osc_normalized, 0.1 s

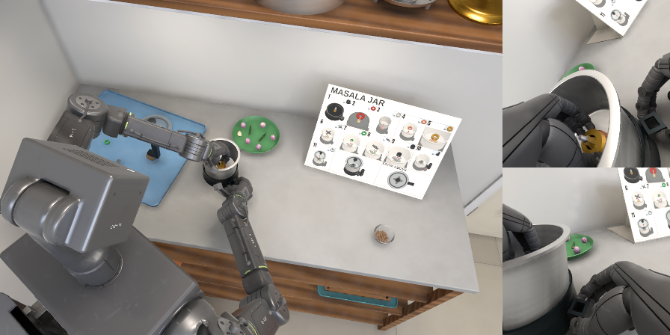R 524 130 24, 18 68 -71, 97 -25 0, 16, tips 12 24 104, 20 52 106, 5 52 106, -8 36 47, -18 35 43. L 542 206 58, -1 1 -100, -100 3 1, 24, tips 13 -21 104, 21 -58 105, 5 -57 104, -9 -36 47, -18 -35 43. Base. Camera 43 -269 1082, 45 31 -83, 62 -78 5

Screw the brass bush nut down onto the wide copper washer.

[0.000, 0.000, 0.000, 0.000, 0.000, 0.000, 0.97, 0.000, 0.000, 0.000, 0.000, 0.000, 0.000, 0.000, 0.000, 0.000, 0.000, 0.000, 0.000, 0.000, 0.000, 0.000, 0.005, 0.002, 0.003, -0.002, 0.003, -0.150, 0.77, 0.000, 0.000, 0.000, 0.000, 0.000, 0.000, 0.000, 0.000, 0.000, 0.001, 0.002, -0.006, 0.000, 0.000, 0.000, 0.000, 0.000, 0.000]
